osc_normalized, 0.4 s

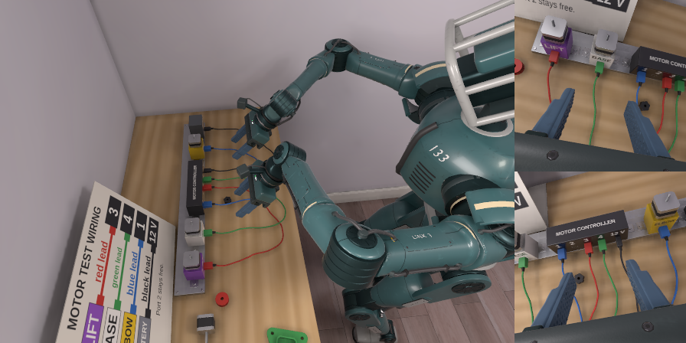R 605 -108 184, 65 14 -74, 21 -98 0, 60. L 565 91 182, 59 12 -80, 21 -98 1, 60. Base. Camera 447 596 936, 9 -63 -77, -99 -11 -2

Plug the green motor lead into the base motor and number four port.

done
